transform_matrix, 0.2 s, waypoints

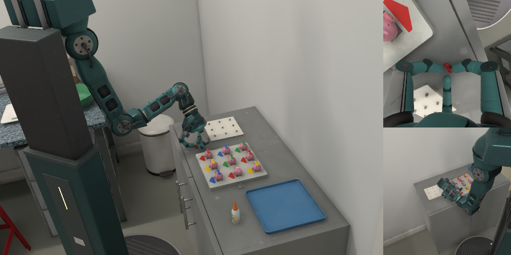R 337 -240 6, 0 0 -100, 38 93 0, 22, tips 0 -19 136, 16 9 136, -17 10 136. Base. Camera -816 -923 943, 72 44 -53, 46 -88 -11
matrix: -0.927 0.376 0.002 0.337 0.376 0.927 0.000 -0.240 -0.002 0.001 -1.000 0.006; gripper: 0.022; thumb: 0.000 -0.019 0.136; index: 0.016 0.009 0.136; middle: -0.017 0.010 0.136
base: 0.000 0.000 0.000

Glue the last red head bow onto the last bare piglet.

matrix: -0.926 0.377 0.003 0.337 0.377 0.926 0.000 -0.240 -0.003 0.001 -1.000 -0.003; gripper: 0.021; middle: -0.018 0.010 0.136
